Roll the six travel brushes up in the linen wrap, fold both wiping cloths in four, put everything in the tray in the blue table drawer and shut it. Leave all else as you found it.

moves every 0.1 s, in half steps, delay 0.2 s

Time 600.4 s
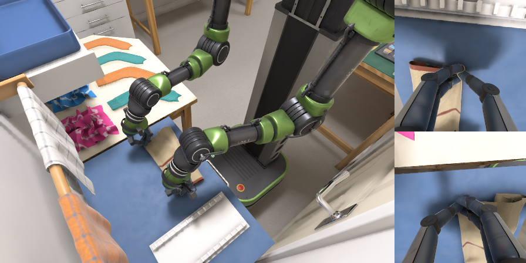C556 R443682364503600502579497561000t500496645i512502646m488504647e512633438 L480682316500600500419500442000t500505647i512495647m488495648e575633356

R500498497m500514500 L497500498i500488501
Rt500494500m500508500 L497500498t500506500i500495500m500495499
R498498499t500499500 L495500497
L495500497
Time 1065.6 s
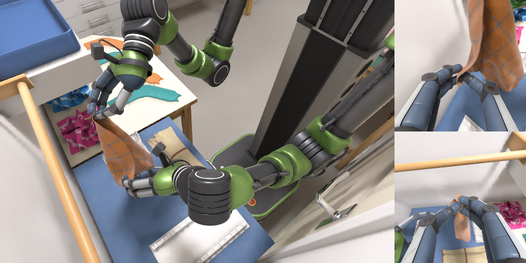C556 R443592327435559453442500581000t500494646i512505647m488505647e509626404 L457624300410542507532554578000t500505646i512495647m488497647e569627321

R484512491 L507470469464484499500
R482512490497500505500 L505470472464484499500
R481512492 L504468473465484497500
R480514491497500505500 L501466474465484497500
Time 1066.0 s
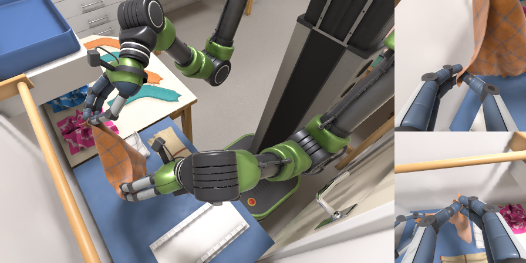C556 R440594325433557452442500581000t500494646i512505647m488505647e510627405 L458619294410543489525570567000t500505646i512495647m488497647e569627322

R480514491 L500466476465482497500
R480516491497500505500 L497466476464482499500
R481514489 L496466478464484499500
R479516488498500503500 L494464481464484499500
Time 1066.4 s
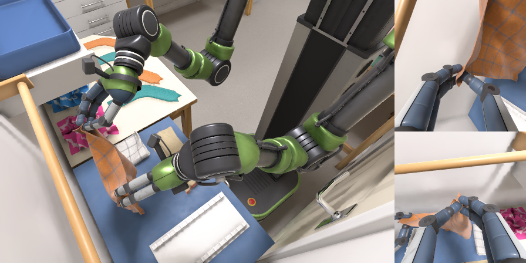C556 R436597323432554451442500581000t500494646i512505647m488505647e510627406 L458613288413540471521582553000t500505646i512495647m488497647e567627324

R479514488498500503500 L493464483467484499500
R478516489497500505500 L490466486467484499500
R480514491 L492468487470486498500t500484492
R486512492498500503500 L493474493474488499500
